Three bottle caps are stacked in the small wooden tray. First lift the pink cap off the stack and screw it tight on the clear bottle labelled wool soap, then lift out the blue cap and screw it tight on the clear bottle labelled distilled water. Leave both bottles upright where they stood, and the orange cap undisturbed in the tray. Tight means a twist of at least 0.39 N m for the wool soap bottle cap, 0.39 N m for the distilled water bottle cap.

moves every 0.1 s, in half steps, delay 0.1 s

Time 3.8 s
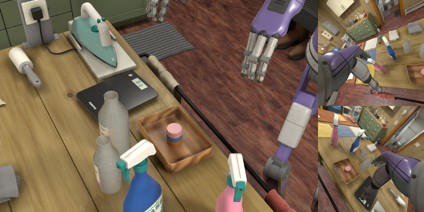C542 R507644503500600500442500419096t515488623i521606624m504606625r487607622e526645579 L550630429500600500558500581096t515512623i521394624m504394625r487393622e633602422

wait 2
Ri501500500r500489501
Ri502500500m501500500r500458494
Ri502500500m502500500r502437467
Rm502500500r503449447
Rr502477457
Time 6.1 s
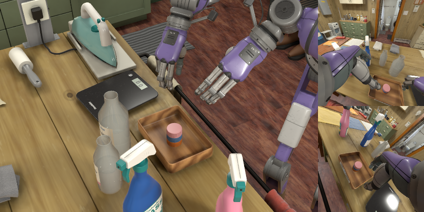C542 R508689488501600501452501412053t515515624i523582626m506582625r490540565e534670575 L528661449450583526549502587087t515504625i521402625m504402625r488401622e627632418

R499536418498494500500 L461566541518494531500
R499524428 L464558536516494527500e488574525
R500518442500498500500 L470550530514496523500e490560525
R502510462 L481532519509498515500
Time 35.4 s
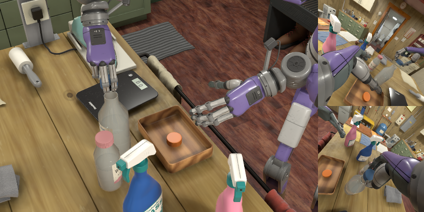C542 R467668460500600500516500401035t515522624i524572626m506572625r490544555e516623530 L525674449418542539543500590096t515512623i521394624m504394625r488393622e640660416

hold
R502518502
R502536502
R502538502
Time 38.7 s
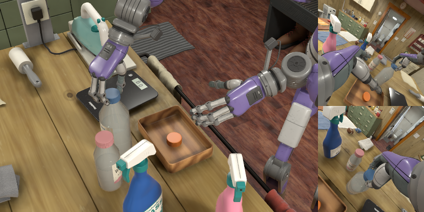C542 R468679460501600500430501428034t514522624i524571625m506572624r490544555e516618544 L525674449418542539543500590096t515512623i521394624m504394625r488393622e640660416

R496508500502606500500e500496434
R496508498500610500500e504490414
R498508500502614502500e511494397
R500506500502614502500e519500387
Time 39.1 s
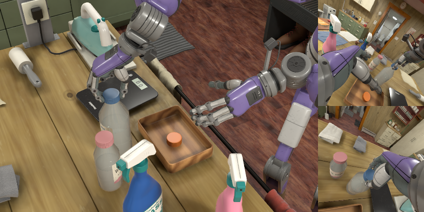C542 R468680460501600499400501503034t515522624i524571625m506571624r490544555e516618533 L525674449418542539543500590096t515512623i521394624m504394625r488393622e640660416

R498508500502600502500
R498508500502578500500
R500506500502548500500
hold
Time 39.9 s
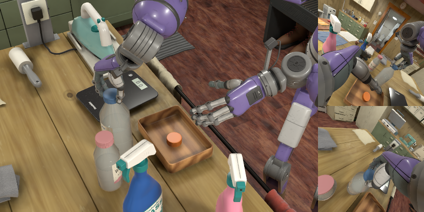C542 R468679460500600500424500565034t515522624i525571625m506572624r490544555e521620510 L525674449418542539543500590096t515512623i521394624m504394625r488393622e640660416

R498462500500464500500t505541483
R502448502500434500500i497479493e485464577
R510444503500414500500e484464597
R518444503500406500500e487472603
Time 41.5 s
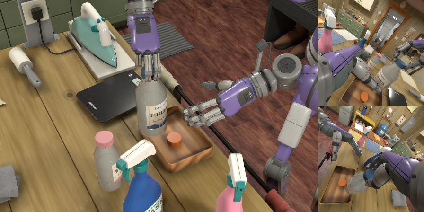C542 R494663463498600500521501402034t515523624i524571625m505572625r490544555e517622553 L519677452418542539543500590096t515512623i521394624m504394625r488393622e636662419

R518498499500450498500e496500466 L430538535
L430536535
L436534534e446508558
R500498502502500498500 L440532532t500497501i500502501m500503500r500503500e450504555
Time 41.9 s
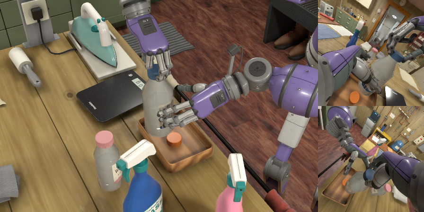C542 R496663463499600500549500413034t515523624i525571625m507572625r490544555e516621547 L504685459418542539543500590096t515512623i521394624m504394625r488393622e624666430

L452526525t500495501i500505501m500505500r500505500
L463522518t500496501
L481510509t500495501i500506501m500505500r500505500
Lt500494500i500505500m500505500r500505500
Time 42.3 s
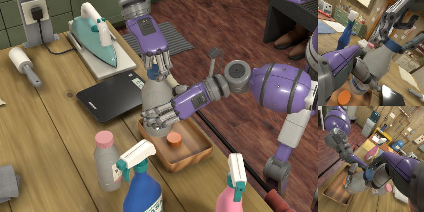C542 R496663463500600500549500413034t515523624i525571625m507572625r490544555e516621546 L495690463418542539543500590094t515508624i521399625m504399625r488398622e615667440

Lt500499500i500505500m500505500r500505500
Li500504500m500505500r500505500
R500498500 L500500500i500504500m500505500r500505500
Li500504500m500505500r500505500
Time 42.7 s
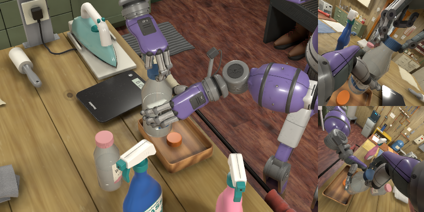C542 R496663463500600500549500413034t515523624i525571625m507572625r490544555e516621546 L495690463418542539543500590086t515506624i521405626m504404625r488404622e614667441

Li500504500m500505500r499505500
Li500504500m500505500r499505500
Li500504500m500500499r500505500
Li500504500m500498500r500505500
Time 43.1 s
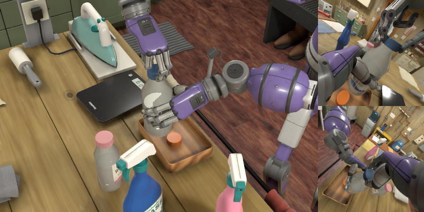C542 R496663463500600500549500413034t515523624i525571625m507572625r490544555e516621546 L494690463418542539543500590081t515507624i521411626m504411625r487411622e614667441

Li500504500r500505500
Li500504500r500499500
Li500504500r500499500
Lt500497501i501500500r501500500
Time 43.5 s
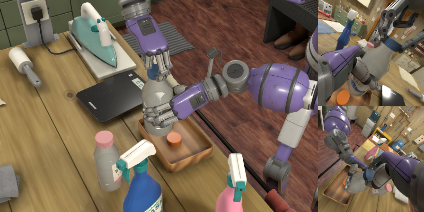C542 R496663463500600500549500413034t515523624i525571625m507572625r490544555e516621546 L494690463418542539543500590080t515507624i521415626m504408625r487413622e614667441

Lt500481503i500508500m500505500r500502500
Lt501464501i500517498m500510499r500504500
Rt506540483i496478493 Lt502453497i499526496m500513499r500507500
Lt503459496i499527495r500509500
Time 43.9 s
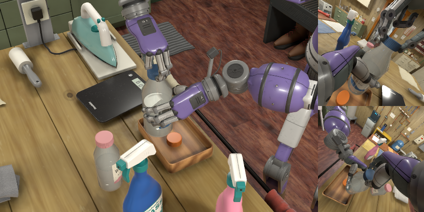C542 R496663463500600500549500413034t515523624i525571625m507572625r490544555e516621546 L495690464418542539543500590069t515498626i521415625m504412625r487412622e614667441

Lt503461495i499528495m500513498r500509499
Lr500509499
Lr501509499
Lr501510499
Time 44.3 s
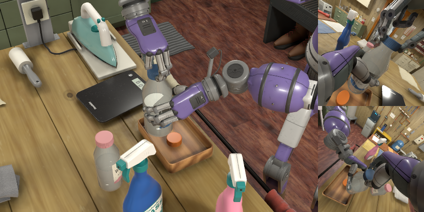C542 R496663463500600500549500413034t516523624i524571625m507572625r490544555e516621546 L495690464418542539543500590063t515495626i521418625m504415625r487415621e614667441

R500496500500508500500
R500498502500544502500
R500498502500582502500
R502496502500602500500
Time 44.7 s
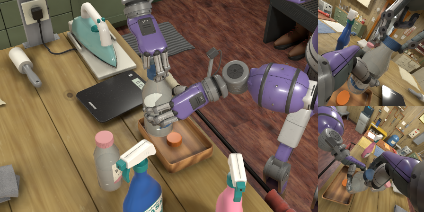C542 R496663463500600501531501405034t516523624i524571625m507572625r490544555e516622549 L494690463418542539543500590063t515495625i521419625m504415625r488415621e614667441

R502496500498602500500e509494546
R502496498498600502500
R500496500500600502500
R500498500500602500500e501476478
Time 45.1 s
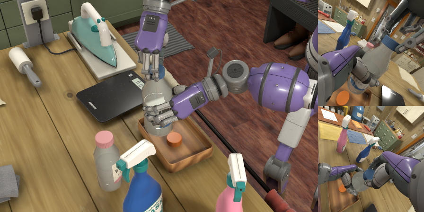C542 R496663463500600501469501405034t517523624i524571625m507572625r490544555e518621558 L494690463418542539543500590063t515495625i521419625m504415625r488416621e614666441

R500496500498610500500
R500496500500612502500
R500494498500616502500e499454416
R500496498500614502500
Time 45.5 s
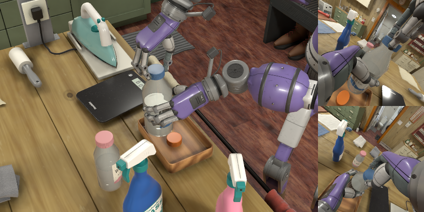C542 R496663463501600500408501462034t517523624i524571625m507572625r490544555e518616551 L495690464418542539543500590063t515495625i521419625m504415625r488416621e614667441

R500496500500616502500
R500496500500608502500t503540484e512476401
R500496500500590502500
R500494500500572500500
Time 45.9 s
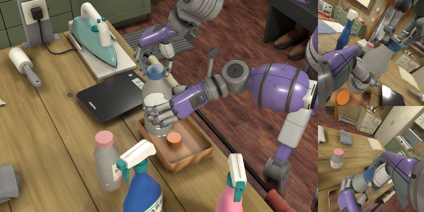C542 R496663463500600500407501538034t514523624i524571625m507572625r490544555e519609531 L494690464418542539543500590063t515495625i521419625m504415625r488416621e614667441

R502498502502564500500e514492445
R502496502502562500500t514540484m498478492e517488449
R502494500500562502500t519540484i496481494 Lt507462495m500509499r499509499
R502494500500556500500t523540484m498477491e513500459
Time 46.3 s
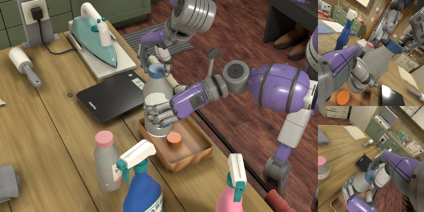C542 R496663463500600500429500571032t502524623i525568625m508574625r490544555e522607519 L495690464419542540544501590063t511496625i522420625m504416625r488415621e614667441

R500498502500490500500t525540483 L500500500500500500500
Lt511461496i498522496m500508499
Rt524541482m496476490
L500498500
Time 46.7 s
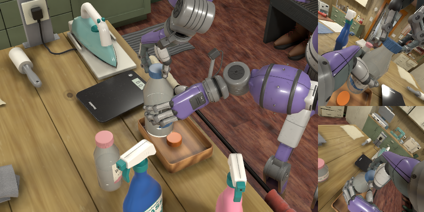C542 R496663463500600500433500574032t508524624i525568625m508574625r490544555e522607518 L495690464419542541546502589062t513496625i521421625m504416625r487416621e615666440

R500498500
Rt520540482 Lt507471498i499517497m500506499r500507500
Lt502490501i499506500m500502500r500502500
Lt500501500i500499500m500499500r500499500
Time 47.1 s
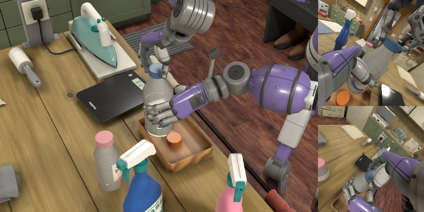C542 R496663463500600500433500574032t511523624i525568625m506574625r490544555e522607518 L495690464419542542546501589062t513496625i521421626m504416625r487416622e615666440

Lt499503500i500498500m500498500r500499500
Rt512540482i496480493m500479491 Lt500502500i500498500m500497500r500498500
Rt501539484m501483493 Lt500500501i500499500m500498500r500498500
Rt494537485i498479493m501485494 Lt501504501i500495500m500493500r500493500
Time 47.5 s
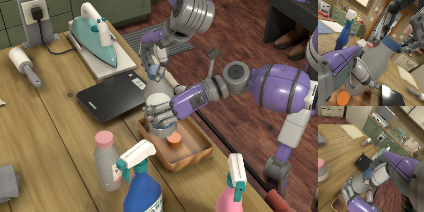C542 R496663463500600500433500575029t531525623i522570625m504568624r490544555e522607518 L495690463419542541545501589070t512500624i521416626m504414625r487413622e615666440

R500498498500502500500t492537485 Lt502509499i500485499m500489500r500488500
Rt491537485i499479493 Lt503509498i499483499m500490500r500490500
Li499487499
Rt491537485 L504498500t501504499i500495500m500495500r500496500
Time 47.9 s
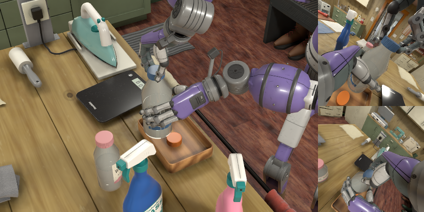C542 R496663463500600500434500575030t528525624i522570625m504569625r490544555e522607517 L495690464419542540545501589093t514510624i521399625m504403626r487402622e615666440

L521488491i500496499m500491500r500492500
R498496500t492538484i499480493m502482492 L543478479
R476496498 L560468468e546494441
R446496496502500500500 L568466467e552488436
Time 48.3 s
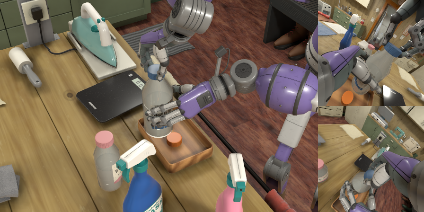C542 R495663463500600500434500575032t520524624i524569625m505572625r490544555e522607517 L500687461419542540544501590096t515512623i521396625m504394626r487394622e618667436

R421498493 L568464465e556484438
R409498490 L568464465e558484444
R409508490 L566464466e557482450
R415524492 L564466470e555482456
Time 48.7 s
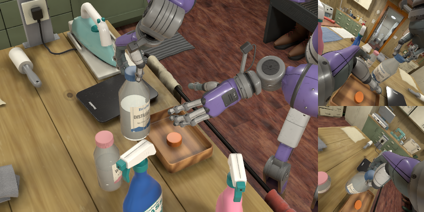C542 R479663461501600501434500575032t515524624i525568625m507573625r490544555e523610512 L515679454418542540544501590096t515512623i521397625m504394626r487394622e629664424

R438546496i497482494m499478490 L554472474e548484465
R464560496 L543478479e538486473
R484558499 L523488488
R496544498
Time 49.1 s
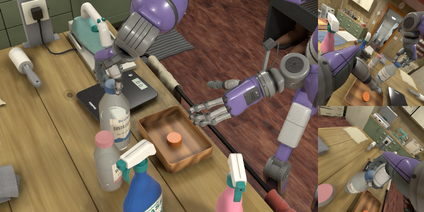C542 R468672460501600501434500575032t514524624i525568625m507573625r490544555e524618504 L524675450419542540544501590096t515512623i521397625m504394626r487394622e640661417

R500530500 L502498500
R500520500t505538484
R500508500
hold
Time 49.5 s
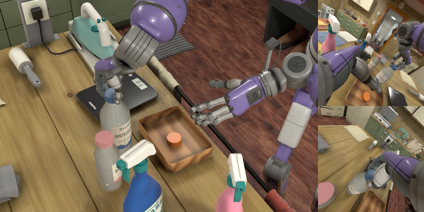C542 R467680459500600501434500575032t514524624i525568625m507573625r490544555e524621504 L525674449419542540545501589096t515512623i521397625m504394626r487394622e641660416

hold
hold
R500498500
hold
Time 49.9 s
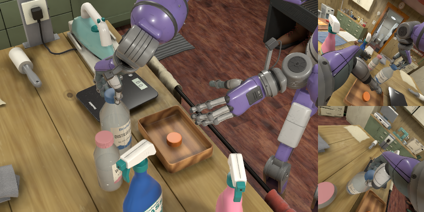C542 R468680459500600500434500575032t515523624i525568625m507573625r490544555e524621504 L525674449419542540545501589096t515512623i521397625m504394626r487394622e641660416

hold
Rt506539484m498478491
R500498500
hold
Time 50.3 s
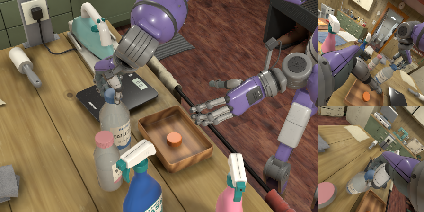C542 R468679459500600501434500575032t516523624i525568625m506573625r490544555e524621504 L525674449419542540545501589096t515512623i521397625m504394626r487394622e641660416

hold
hold
hold
hold
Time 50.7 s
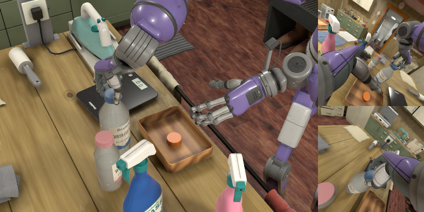C542 R467679459500600501434500575032t517523624i524568625m506573624r490544555e524621504 L525674449419542540545501589096t515512623i521397625m504394626r487394622e641660416

R500498500
Rt502539484
hold
R500500500t500521495i498491498m500489497
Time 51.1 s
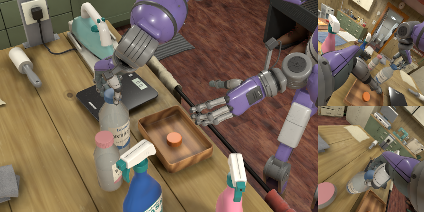C542 R467679459500600501434500575032t517523624i524568625m506572624r490544555e524621504 L525674449419542540545501589096t515512623i521397625m504394626r487394622e641660416

Rt501500500i500500501m500499500
Rt501499500i500501500m500501500
Rt501499500i500501500m500502500
Rt500499499i500502499
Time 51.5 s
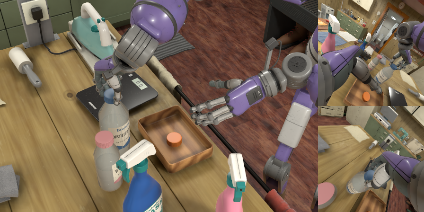C542 R467679459500600501434500575037t517521625i525570625m506574625r490544555e524621504 L525674449419542540545501589096t515512623i521397625m504394626r487394622e641660416

Rt500498500i500502500m500502500
Rt499491500i500509500m500509500r500498504
Rt498493500i499510500r500499505
Rt498496500i498509500m501505500r500499505
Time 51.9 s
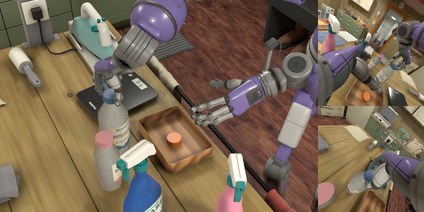C542 R467679459500600501434500575048t517516624i525577625m506580625r490542557e524622504 L525674449419542540545501589096t515512623i521397625m504394626r487394622e641660416

Rt499500500i499502500m501500500r500499506
R500490502t499495500i500505500m500505500
R502472502m500504500r500499504
R502450502i500503500m500502500r500499502
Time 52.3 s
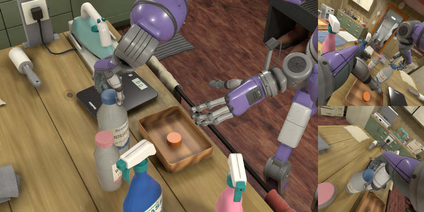C542 R467678460500600501434500575058t515511624i524584625m506585625r490541564e524621504 L525674449419542540545501589096t515512623i521397625m504394626r487394622e641660416

R502436500
R500432500
R500440498r500500501
R500458500
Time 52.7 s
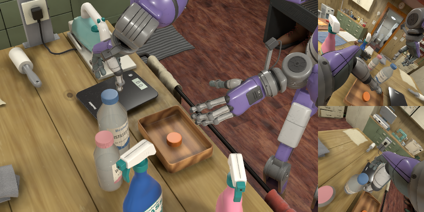C542 R468666460500600501434500575062t515509624i524585625m506586625r490540566e525616504 L525674449419542540545501589096t515512623i521397625m504394626r487394622e641660416

R500480500
hold
hold
R500500500
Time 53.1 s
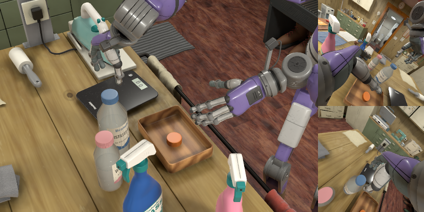C542 R468662460500600501434500575062t515508624i524585625m506586625r490540566e526614504 L525674449419542540545501589096t515512623i521397625m504394626r487394622e641660416

hold
hold
hold
hold
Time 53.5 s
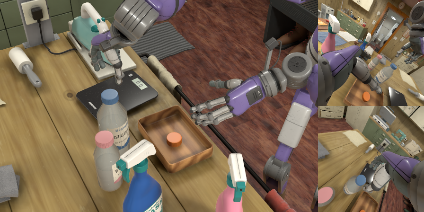C542 R468662460500600501434500575062t515508624i524585625m506586625r490540566e526614504 L525674449419542540545501589096t515512623i521397625m504394626r487394622e641660416

hold
hold
hold
hold
